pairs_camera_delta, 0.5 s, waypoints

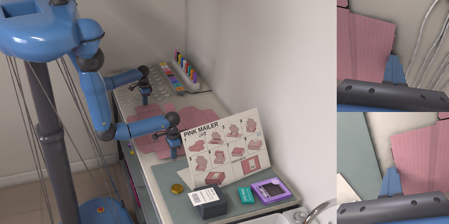R 25 224 1907, 3 85 53, -31 -49 81, 0. L -146 -56 2348, 2 83 55, -32 -52 79, 0. Base. Camera 1238, -2 -84 -54

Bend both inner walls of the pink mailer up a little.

R: position x=-9 y=-47 z=-4 rotation rx=-10.2 ry=+2.2 rz=-2.7 grip=+1 | L: position x=+6 y=-22 z=-42 rotation rx=+10.3 ry=-2.1 rz=+3.3
